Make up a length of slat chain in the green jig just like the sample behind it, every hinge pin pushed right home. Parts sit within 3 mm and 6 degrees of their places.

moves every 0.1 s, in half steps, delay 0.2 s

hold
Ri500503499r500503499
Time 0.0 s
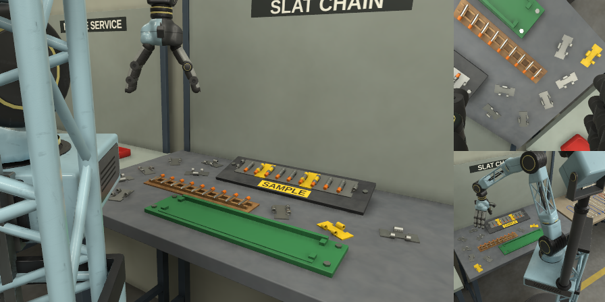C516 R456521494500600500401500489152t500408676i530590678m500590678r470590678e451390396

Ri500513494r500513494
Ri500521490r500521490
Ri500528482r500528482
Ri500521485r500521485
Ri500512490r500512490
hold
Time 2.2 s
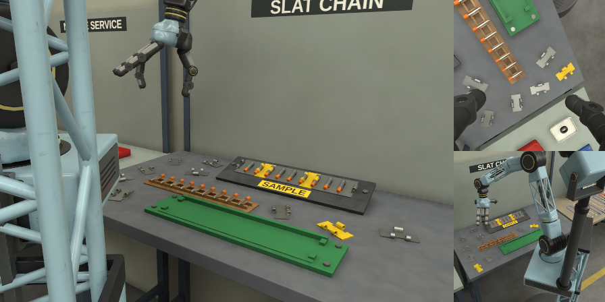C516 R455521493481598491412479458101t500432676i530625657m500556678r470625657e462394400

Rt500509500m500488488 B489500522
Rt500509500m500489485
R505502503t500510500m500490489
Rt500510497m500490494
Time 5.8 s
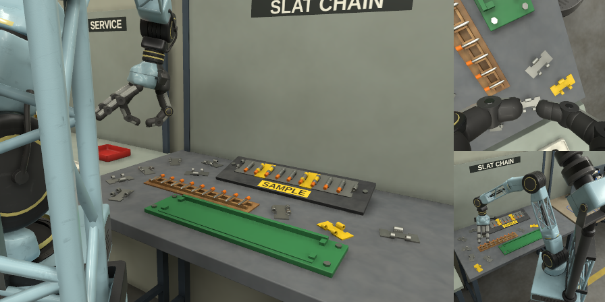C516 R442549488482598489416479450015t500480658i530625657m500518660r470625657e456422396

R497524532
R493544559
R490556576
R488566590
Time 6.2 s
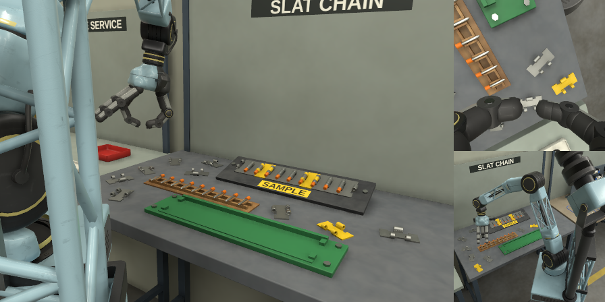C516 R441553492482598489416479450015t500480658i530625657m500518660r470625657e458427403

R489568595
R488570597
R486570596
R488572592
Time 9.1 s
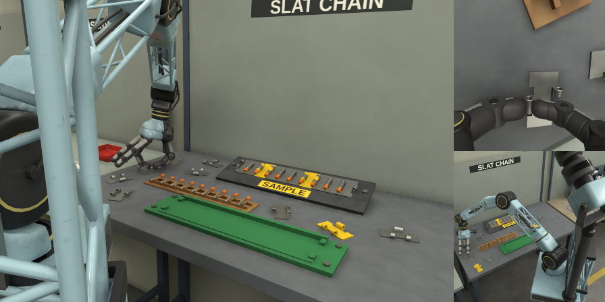C516 R435597537482598489416479450005t500485659i530625657m500513661r470625657e460468446

Rt500510492i500493506m500482487r500493506
Rt500515490i500493506m500476484r500493506
Ri500492506r500492506
Rt500516490i500492506m500475484r500492506
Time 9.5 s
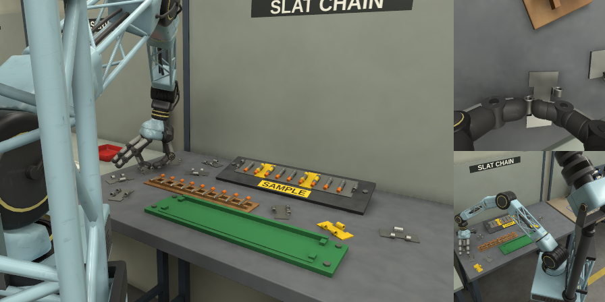C516 R435597537482598489416479450004t500485658i530621660m500512660r470621660e460468446

Ri500492506m500475483r500492506
Ri500492505r500492505
Ri500492505r500492505
R500498500i500492505r500492505
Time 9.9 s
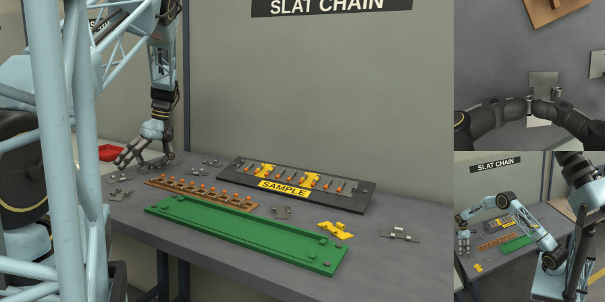C516 R435597537482598489416479450004t500485659i530612667m500512660r470612667e460468446

R500484500i500492505r500492505
R502466497t500516489i500492505r500492505
R507450483
R516448464500504500500
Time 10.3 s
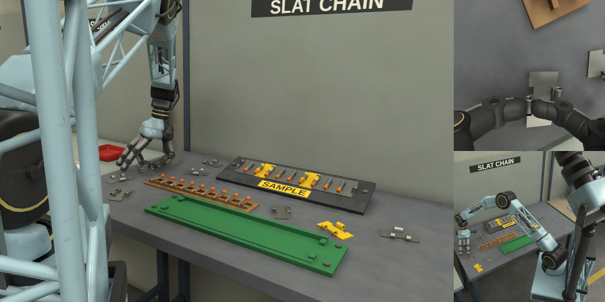C516 R435595537482598489416479450004t500485659i530602673m500512661r470602673e460468446

R531456439500514500500
R542470417500524500500
R550484403499536502500i500501499r500501499
R551492397499544502500
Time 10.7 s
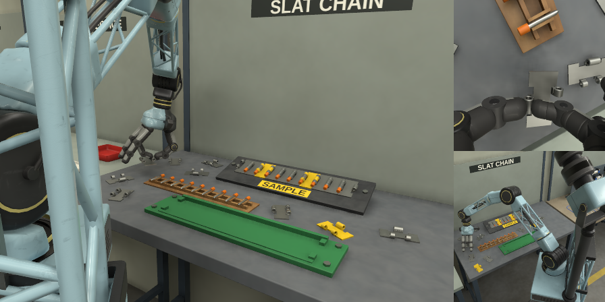C516 R440586527482598491413480456004t500485659i530598676m500512661r470598676e462457438

R554496393499546502500
R554498393500546500500i500498500r500498500
R553500395500546500500
R553500395497546500500i500497501r500497501e497448429
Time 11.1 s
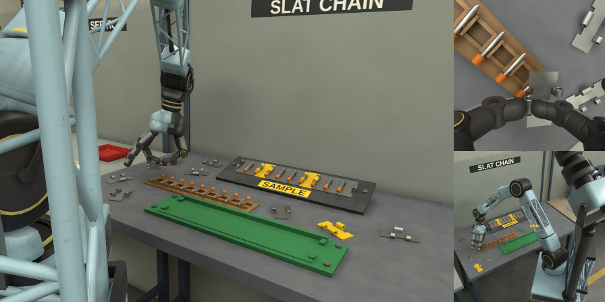C516 R451584506479598498403479485004t500485659i530599675m500512661r470599675e466442422

R553498395497546500500
R551498394499546502500
R552498392500546500500
R553500395498544499500
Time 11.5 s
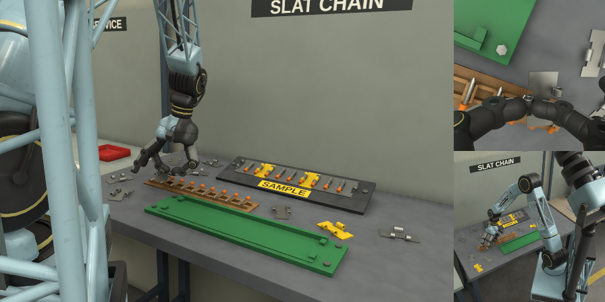C516 R462584484480598505404479519004t500485659i530596676m500512661r470596676e466431406

R549502400497536500500
R547504403497528500500
R542508417500516500500
R531512436500508500500
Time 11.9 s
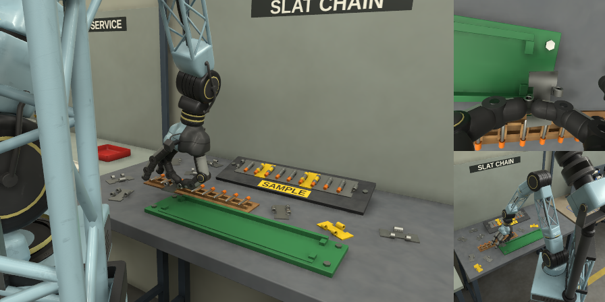C516 R473585462482598511414479547004t500485659i530595676m500512661r470595676e466423391

R519518462
R508518481
R501512496
R500504500
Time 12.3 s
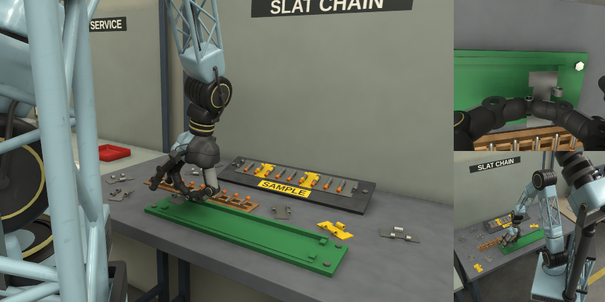C516 R479588450482598512417479552004t500485659i530595676m500512661r470595676e469421384

hold
hold
R500508500498500499500
R500516500
R499518502
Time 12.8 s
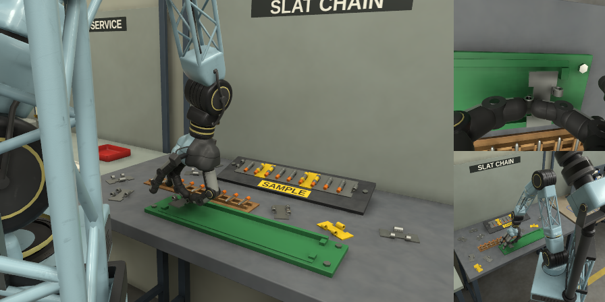C516 R479589450483598512417479551004t500485659i530595676m500512661r470595676e470422385

R499516502
R497512505
R493510507
R491506506
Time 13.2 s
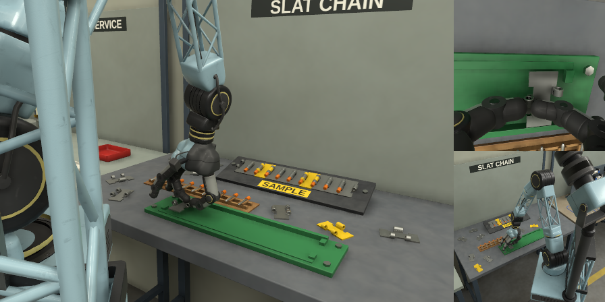C516 R479592450483598511417480552004t500485659i530595676m500512661r470595676e472424388

R491502506
R492500504
R495500504
R496500502
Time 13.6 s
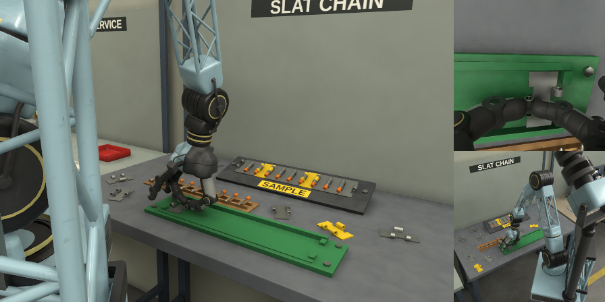C516 R478594451483598511417480552004t500485659i530595676m500512661r470595676e472425390

hold
hold
hold
Rt500508495m500486492
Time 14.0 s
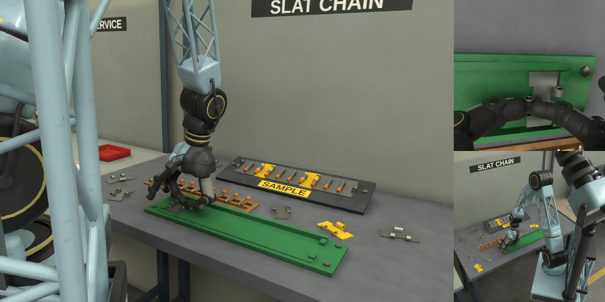C516 R477594452483598511417480552004t500484659i530595676m500512661r470595676e472425391

Rt500500499m500499500
Rt500499500m500501500
Rt500499500
Rt500498500m500502500
Rm500502500
Rt500495500i500507497m500505500r500507497
Ri500518490m500505500r500518490
Ri500520488r500520488
Ri500518488r500518488
Rt500500499i500514490r500514490
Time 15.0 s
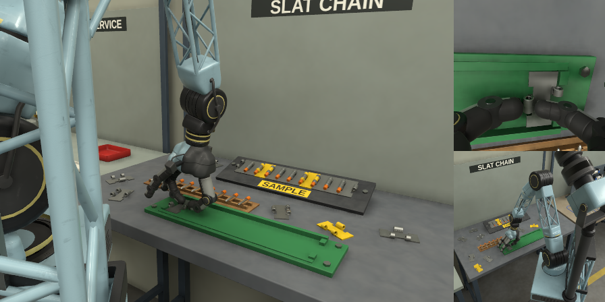C516 R477594452483598511417480552014t500480659i530606671m500517661r470606671e472425391

Ri500509493r500509493
Ri500506495r500506495
hold
R500490500
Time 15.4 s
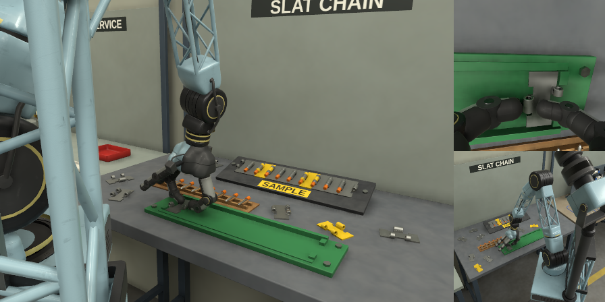C516 R477594452483598511417480552016t500480658i530622659m500518661r470622659e472425391

R497474500
R484462508500498500500
R462460522500496500500
R436468538500488500500
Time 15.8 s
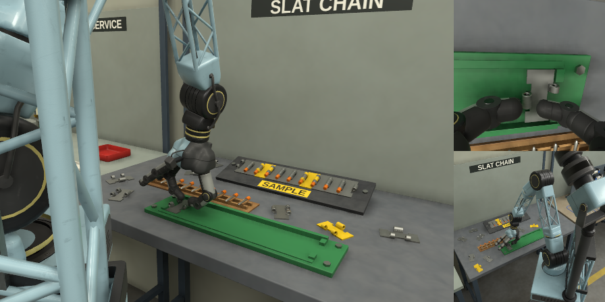C516 R476590452483598511417480552015t500480658i530624657m500518661r470624657e470423389

R414480549500480500500
R402490555499474502500
R397496559499470502500
R398500560500470500500
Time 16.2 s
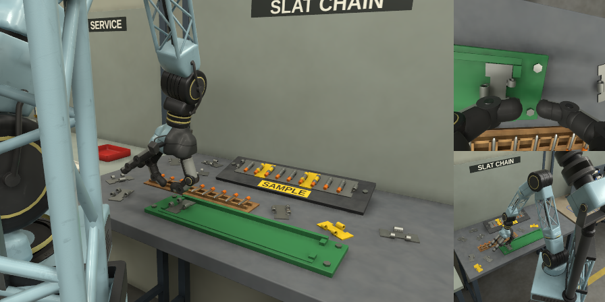C516 R461584460482598509412480542015t500480658i530624657m500518661r470624657e462421389

R401504557502472501500
R411508549502480501500
R427514541502488501500
R450520528502494501500
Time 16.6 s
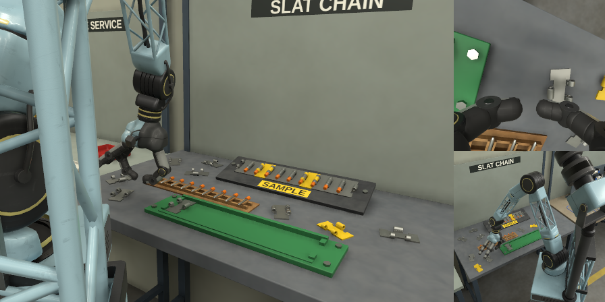C516 R440585472481598505405480523016t500480658i530624657m500518661r470624657e456424398

R475524514
R492518504
R499508502e497504508
hold
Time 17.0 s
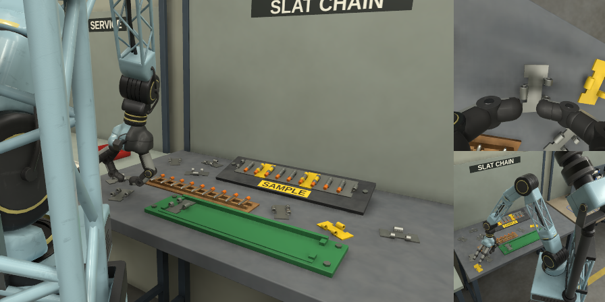C516 R431589477480598504404480519016t500480658i530624657m500518661r470624657e453427406

R500500500
hold
R500508500
R500524500
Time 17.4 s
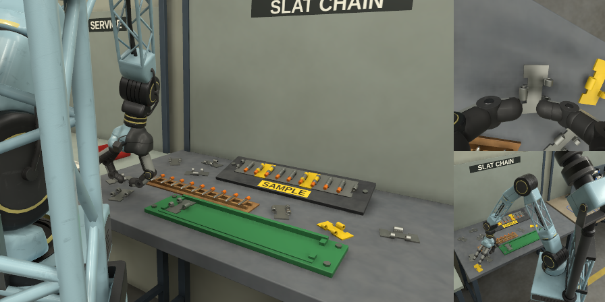C516 R431590477480598505404479519016t500480658i530624657m500518661r470624657e453428407

R501534498
R501534498
R501524498
hold
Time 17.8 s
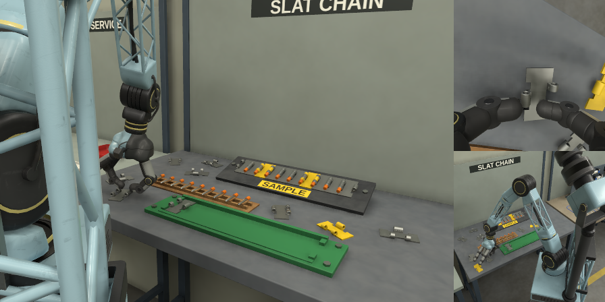C516 R431595477480598504404479519016t500480658i530624657m500518661r470624657e454430410

hold
hold
hold
Rt500503500m500496499
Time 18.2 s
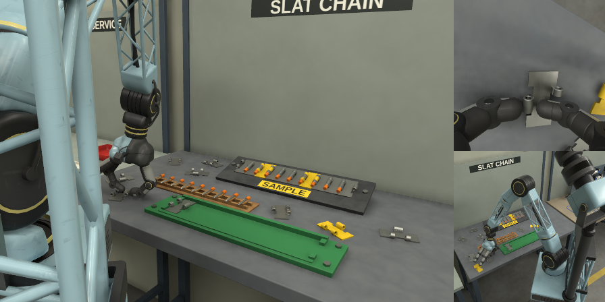C516 R431597477480598505404479519016t500480658i530624657m500518661r470624657e455432412

R500500500t500505500m500494499
hold
Rt500504500m500495500
Rt500503500m500495500
Rt500503500m500495500
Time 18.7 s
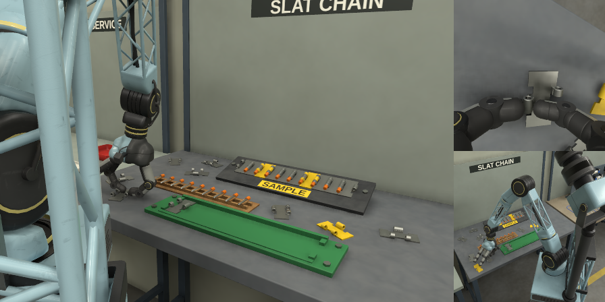C516 R431597477480598505404479519007t500483658i530624657m500514660r470624657e455432412

Rt500502498i500499501m500495497r500499501
Rt500507494i500495504m500487491r500495504
Rt500513491i500493506m500479485r500493506
Rt500515490i500493506m500477483r500493506
Rt500516490i500492506m500476483r500492506
